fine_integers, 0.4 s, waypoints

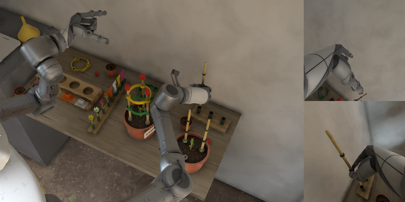R 871 -87 981, 72 35 -59, 44 -90 0, 5, tips 16 34 134, 17 63 135, 7 48 68, -11 46 60. L 597 159 1331, 78 -60 -18, -62 -78 -5, 73, tips 9 10 133, 17 -112 134, 7 -47 80, -11 -44 71. Base. Camera 92 -529 2041, 44 41 -80, 69 -73 0
87080,-8719,98083,-25662,-5877,-12989,521,1588,3429,13406,1702,6320,13518,739,4822,6809,-1087,4584,6043,59721,15940,133092,20240,-7517,17168,7345,874,1016,13300,1673,-11227,13406,652,-4670,8003,-1066,-4377,7119,0,0,0

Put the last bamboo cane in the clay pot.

83514,-11375,105818,-25664,-5891,-12993,0,1677,4860,13003,1901,5033,13115,734,4836,6769,-1083,4537,6098,59689,15976,133115,20240,-7502,17190,7370,877,987,13310,1659,-11254,13477,650,-4669,7994,-1068,-4378,7110,-10,-13,1
